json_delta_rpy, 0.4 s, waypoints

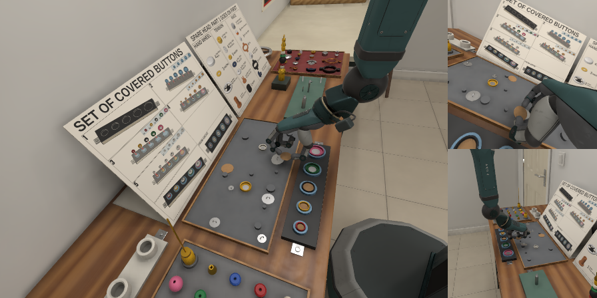R 447 265 44, -3 29 -96, 98 19 3, 13, tips 18 27 107, 18 66 108, 7 44 68. Camera 253 643 474, 55 -49 -68, -74 -67 -12

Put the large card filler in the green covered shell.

{"arm": {"position": {"x": -52.8, "y": -23.6, "z": -1.8}, "rotation": {"roll": -0.1, "pitch": 0.1, "yaw": 0.8}, "grip": 0.10, "thumb": {"thumb_x": -0.1, "thumb_y": 0.7, "thumb_z": -1.6}, "index": {"index_x": 0.4, "index_y": -3.0, "index_z": -1.1}, "middle": {"middle_x": 0.0, "middle_y": 0.0, "middle_z": 0.1}}}
